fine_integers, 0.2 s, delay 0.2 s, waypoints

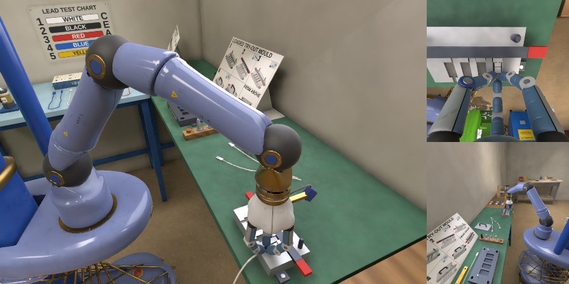R 516 -237 46, 0 -1 -100, -25 -97 1, 6, tips 0 -10 147, 8 6 146, -11 6 148. Base. Camera 387 -556 532, 7 83 -55, 99 -11 -4
51646,-23724,4564,31051,-3875,48,574,0,-1027,14662,798,562,14614,-1129,556,14756,0,0,0

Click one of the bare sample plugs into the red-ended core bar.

52454,-23531,4187,31131,-3827,71,428,0,-993,14622,891,473,14627,-844,511,14651,28,44,4
